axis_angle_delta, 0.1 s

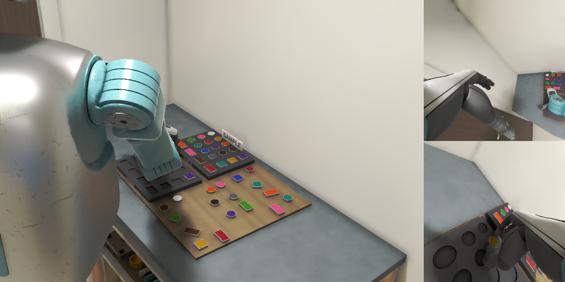R 573 -196 22, -3 -6 -100, 82 -57 1, 13, tips 18 27 107, 17 65 108, 6 45 63. L 473 -8 598, 0 0 -100, -100 0 0, 96, tips 15 12 123, 21 -106 124, 4 -106 125. Base. Camera -668 -440 830, 86 7 -51, 10 -99 3

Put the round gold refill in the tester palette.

right position: -0.1 -0.5 0.9; rotation: 0.77 -0.60 -0.20 0.2; gripper: 1.6; thumb: 0.0 -0.2 0.0; index: 0.0 0.2 0.0; middle: 0.0 -0.1 0.5
left position: 0.0 0.0 0.0
base: 0.0 0.0 0.0
